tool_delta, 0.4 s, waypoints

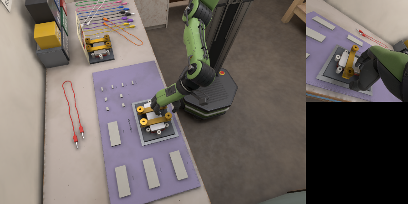R 56 652 344, 3 100 -1, -100 3 -9, 46, tips 15 16 124, 21 77 125, 4 77 125, -13 78 121. Base. Camera 728, 0 86 51, 100 -1 0

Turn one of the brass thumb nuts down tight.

R480483500498499500501t500500500i500500501m500500500r500500500 B500500500
